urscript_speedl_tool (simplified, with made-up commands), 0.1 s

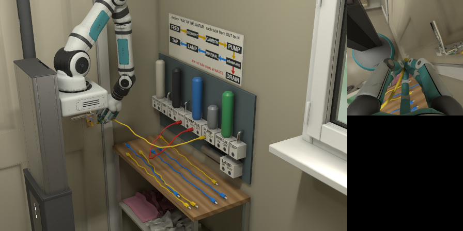R -355 907 2167, -54 83 12, 58 27 77, 7, tips 0 -10 146, 9 -3 143, 6 9 146, -7 11 145, -12 -5 145. Base. Camera 1956, 0 38 93, 100 1 0

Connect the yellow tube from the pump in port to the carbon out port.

speedl(in_tool([-0.058, 0.133, -0.057, -0.60, -0.68, 0.75]), a=5)
rq_move(215)
set_thumb([0.000, 0.030, -0.029])
set_index([-0.032, 0.011, -0.046])
set_middle([-0.017, -0.028, -0.048])
set_ring([0.022, -0.028, -0.043])
set_little([0.033, 0.010, -0.046])
set_base([0.000, 0.000, 0.00])
